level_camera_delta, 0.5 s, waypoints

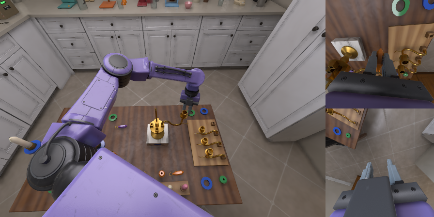R 541 338 168, 0 100 0, 76 0 65, 41. L 134 584 399, -6 97 -22, 97 1 -24, 19. Base. Head 29 54. Camera 746, 0 81 58, 100 0 0

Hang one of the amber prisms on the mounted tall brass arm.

R500500500 L547504459484574510481 B500500500 E499500
